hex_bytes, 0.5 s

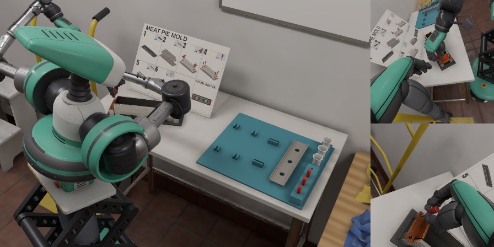R -282 1021 1462, 4 100 8, 0 -8 100, 5, tips 15 35 124, 23 52 125, 6 57 125, -10 42 59, -22 40 54. L -458 876 1540, -5 97 -24, -98 0 21, 96, tips 15 12 123, 21 -106 124, 4 -106 125, -13 -107 122, -28 -104 102. Base. Camera 1105, 1 63 78, 100 -2 0

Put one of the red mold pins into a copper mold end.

7FD7FD8407E97FF803FFF800800800800800800800800800800800800800800800800800800800800800000800800800800800800800800800800800800800800800800800800
